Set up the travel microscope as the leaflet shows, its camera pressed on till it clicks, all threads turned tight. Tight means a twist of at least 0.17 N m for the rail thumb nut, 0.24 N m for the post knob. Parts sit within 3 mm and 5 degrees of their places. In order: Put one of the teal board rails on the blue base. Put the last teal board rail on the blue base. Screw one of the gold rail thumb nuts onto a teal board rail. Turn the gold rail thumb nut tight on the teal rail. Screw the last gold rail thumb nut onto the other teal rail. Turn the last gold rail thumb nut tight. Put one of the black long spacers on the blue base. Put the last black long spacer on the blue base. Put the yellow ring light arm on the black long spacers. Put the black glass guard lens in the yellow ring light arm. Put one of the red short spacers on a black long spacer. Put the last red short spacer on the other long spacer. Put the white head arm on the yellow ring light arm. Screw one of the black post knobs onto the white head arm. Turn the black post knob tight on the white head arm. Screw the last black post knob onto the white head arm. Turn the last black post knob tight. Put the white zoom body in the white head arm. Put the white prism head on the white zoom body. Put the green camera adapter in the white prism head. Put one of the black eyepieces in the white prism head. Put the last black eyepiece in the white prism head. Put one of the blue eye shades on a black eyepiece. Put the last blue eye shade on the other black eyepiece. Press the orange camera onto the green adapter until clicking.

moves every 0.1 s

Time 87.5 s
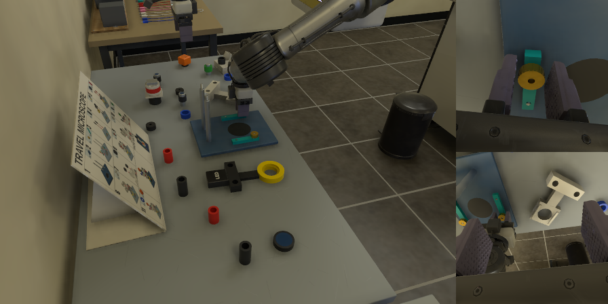C539 R465601527500600500472500596094e470564608 L513663507500600500526500403032e521583434

L500500500500443500500
L500500500500443500500
L500500500500443500500
L500500500500443500500
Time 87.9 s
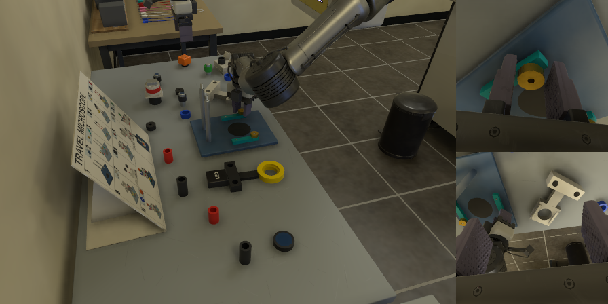C539 R465601527500600500472500596094e470564608 L513663507500600500589500454032e528593431

L500500500500442500500
L500500500500442500500
L500501500500443500500e516521501
L500501501500443501500
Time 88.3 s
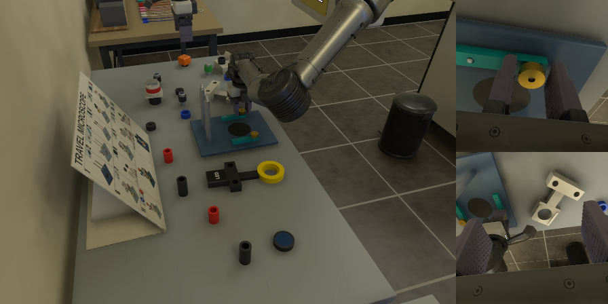C539 R465601527500600500472500596094e470564608 L513663507500600500594500535032e536602430

L500500501500443500500
L500500500500443500500
L500500500499443500500
L500500500499443500500e518520507
